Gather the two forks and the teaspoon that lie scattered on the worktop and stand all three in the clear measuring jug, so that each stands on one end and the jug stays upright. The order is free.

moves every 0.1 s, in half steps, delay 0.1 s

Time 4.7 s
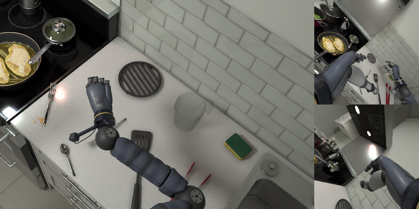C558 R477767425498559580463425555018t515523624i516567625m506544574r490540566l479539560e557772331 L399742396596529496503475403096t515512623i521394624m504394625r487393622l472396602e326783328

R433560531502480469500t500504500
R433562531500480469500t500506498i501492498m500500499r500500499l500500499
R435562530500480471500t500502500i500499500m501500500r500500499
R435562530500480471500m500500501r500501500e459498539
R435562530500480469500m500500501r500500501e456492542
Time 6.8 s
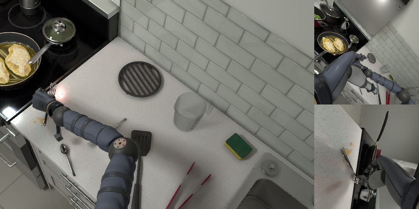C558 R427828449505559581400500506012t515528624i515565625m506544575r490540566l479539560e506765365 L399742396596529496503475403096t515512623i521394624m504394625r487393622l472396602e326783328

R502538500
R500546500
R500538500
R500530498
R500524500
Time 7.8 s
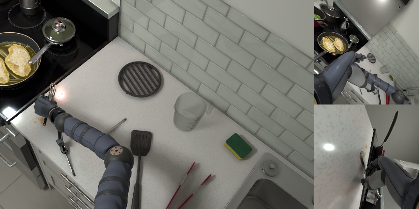C558 R427840449505558581400500506012t514528624i515565625m506544575r490540566l479539560e502776362 L399742396596529496503475403096t515512623i521394624m504394625r487393622l472396602e326783328

R500498500
R500494500
R500494500
hold
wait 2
R502498500t500505500i500496500
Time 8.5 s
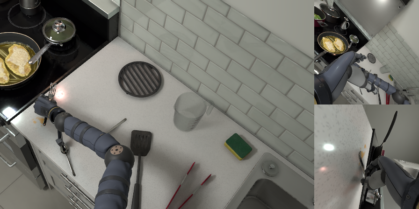C558 R427839449505559581400500506012t515528625i515565625m506544575r490540566l479539560e503775362 L399742396596529496503475403096t515512623i521394624m504394625r487393622l472396602e326783328

Ri500495500
Rt500505500i501495500
Rt500505500i501495500
Rt500505500i501495500
Rt500505500i500495500
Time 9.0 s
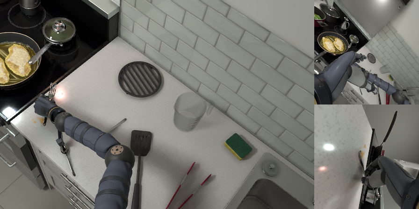C558 R427839449505559581400500506002t515535625i516559626m506544575r490540566l479539560e503775362 L399742396596529496503475403096t515512623i521394624m504394625r487393622l472396602e326783328

Rt500505500i500495500
Rt500501500
Rt500505498i501495498m500500499l500500499
Rt501509496i502491496m500500497r500500497l501500497
hold
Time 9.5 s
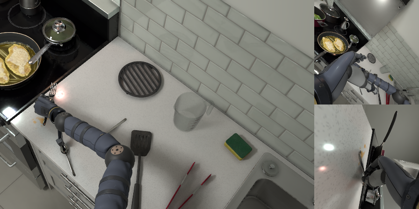C558 R427839449505559581400500506000t515537625i516555626m506544574r490540566l478539559e503774362 L399742396596529496503475403096t515512623i521394624m504394625r487393622l472396602e326783328

Rt501510497i501491497m500500497r500500497
Rm500500497r500500497l501500497
Rm500500497
R500498500
R500494500m500500497r500500497l500500498
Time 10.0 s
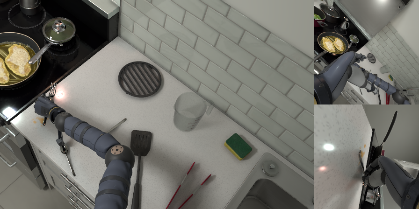C558 R427839449505559581400500506000t515538624i516555626m506544569r490540561l479539555e503775362 L399742396596529496503475403096t515512623i521394624m504394625r487393622l472396602e326783328

R500486500
R502476500
R502464500498502500500m500500497r500501498l500501498
R506454499496508503500
R510446498495516507500
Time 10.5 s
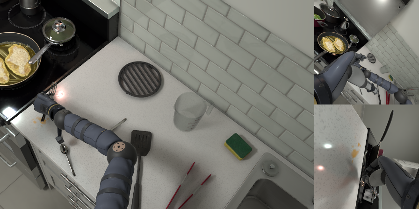C558 R427833449506559580400500507000t515538624i516555626m506544565r491540558l479540552e505770364 L399742396596529496503475403096t515512623i521394624m504394625r487393622l472396602e326783328

R528436498492524510500m500501498r499501499l500501499
R549428498490530512500e545454501
R563426499489534515500
R571434497489534517500r500502499l500501499
R575442496489534517500
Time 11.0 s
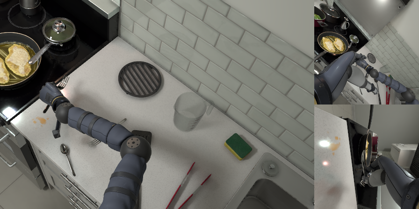C558 R439816448518567572406491532000t515538624i516555626m506545563r490541557l478541551e515760364 L399742396596529496503475403096t515512623i521394624m504394625r487393622l472396602e326783328

R579448498489534517500
R581450497489532517500
R583454497489532517500e554474476
R585456496490532519500e548476478
R587458498490532519500e550478473
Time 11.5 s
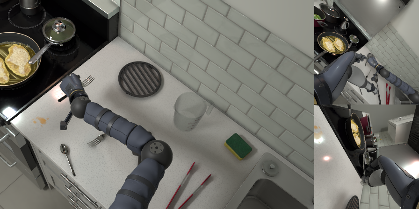C558 R461803447526577558422481560000t515538624i516555626m506545563r490543556l478542550e530754358 L399742396596529496503475403096t515512623i521394624m504394625r487393622l472396602e326783328

R587462498490532519500
R587462498490532519500
R591466495490532521500
R591466495490530522500
R591468497490530522500e542484467
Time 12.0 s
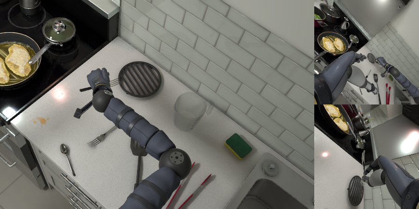C558 R485793445525587543447475581000t515538624i516555626m506545563r490543556l478542550e543750350 L399742396596529496503475403096t515512623i521394624m504394625r487393622l472396602e326783328

R593470497490530522500e538484465
R593472497492530522500e538488465
R593474497493528524500
R595476494493528524500
R597478494493528526500
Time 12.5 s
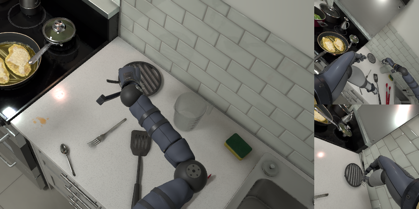C558 R509786444515594530476474594000t515538624i516555626m506545563r490543556l478542550e553747341 L399742396596529496503475403096t515512623i521394624m504394625r487393622l472396602e326783328

R597480496493526526500
R599482495493526526500
R597484494496526528500
R597486494496526529500e520494469 Le500500500
R599490493496524529500
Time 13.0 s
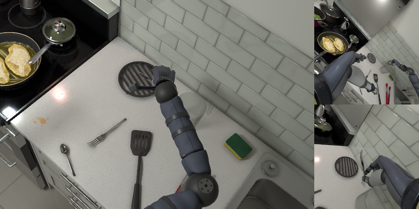C558 R535782442497597523506477597000t515538624i516555626m506545563r490543556l478542550e560747332 L399742396596529496503475403096t515512623i521394624m504394625r487393622l472396602e326783328

R599490493498522531500
R597498494498522531500
R591500493500520531500
R569502496501516526500
R544502497502512520500
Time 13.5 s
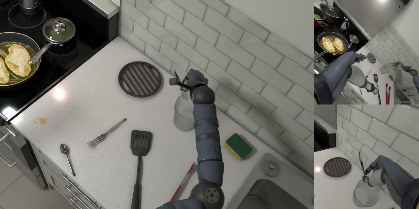C558 R559780440474593524531484594000t515538624i516555626m506545563r490543556l478542550e564748326 L399742396596529496503475403096t515512623i521394624m504394625r487393622l472396602e326783328

R520500498500506510500
hold
hold
hold
R500500500
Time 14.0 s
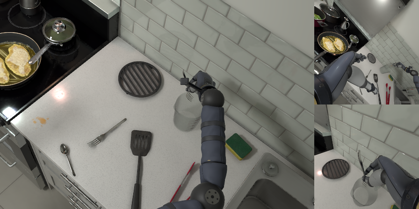C558 R563780440469592526536486592000t515538624i516555626m506545563r490543556l478542550e564748325 L399742396596529496503475403096t515512623i521394624m504394625r487393622l472396602e326783328

R500512500
R500534500
R498558500
R498578500502498502500
R498590500e498522502
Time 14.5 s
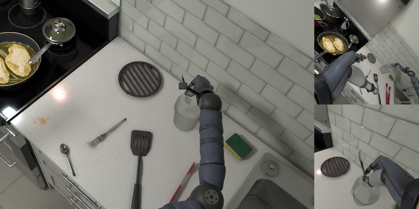C558 R562792440469591526535486593000t515538624i516555626m506545563r490543556l478542550e564752325 L399742396596529496503475403096t515512623i521394624m504394625r487393622l472396602e326783328

R500594500e495524507
R500588500e493526508
R498578498500498500500e492528510
R500562500e491522508
R500546500
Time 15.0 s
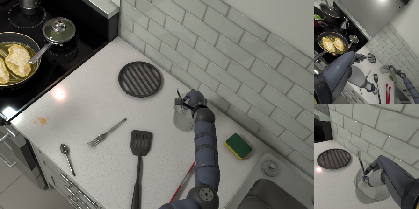C558 R562812440468591526534486593000t515538624i516555626m506545563r490543556l478542550e563757326 L399742396596529496503475403096t515512623i521394624m504394625r487393622l472396602e326783328

R500534500
R500524500
R500514498
R500506498
hold
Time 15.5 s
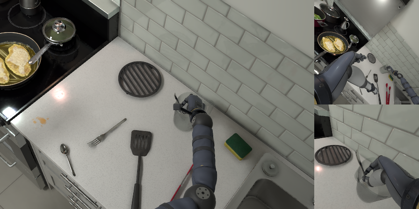C558 R562819440468591526534485593000t515538624i516555626m506545563r490543556l478542550e561761328 L399742396596529496503475403096t515512623i521394624m504394625r487393622l472396602e326783328

hold
hold
Rt501504499i501495499
Rt501500500i500499500
Rt500498500i500501500
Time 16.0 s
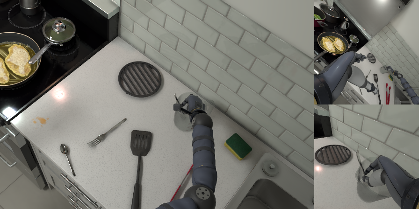C558 R562819440468591526534485593000t515538624i516556626m506545563r490543556l478542550e562761328 L399742396596529496503475403096t515512623i521394624m504394625r487393622l472396602e326783328

Rt500497500i500503500
Rt500496500i499504500
Rt500495500i499506499m500500502r500499502l500499501
Rt500497500i499504499m500500504r500497503l501498505
R500498500m500500505r500498506l500499504
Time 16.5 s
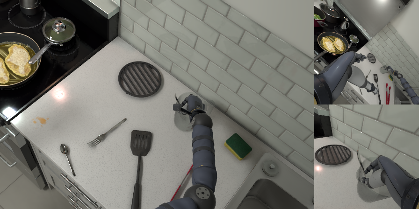C558 R562820440468591526534486593005t515533624i515560625m507545564r490542557l478541551e562761328 L399742396596529496503475403096t515512623i521394624m504394625r487393622l472396602e326783328

Rm500499507r500499504l501498504
Rl500499504
Rm500500502r500500502l501499504
Rm500500502r500500502
Rr500500502
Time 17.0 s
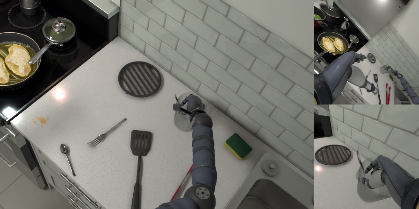C558 R562820440468591526534486593007t515532624i515562625m507544571r490540563l479539558e561761328 L399742396596529496503475403096t515512623i521394624m504394625r487393622l472396602e326783328

Rr500500502l500500501
Rm499500502r500500502
R500496500t500491500i500508500r500500502
R502488498t500485500i500514500m500500501
R505474497
R507464494t500491500
R507452492
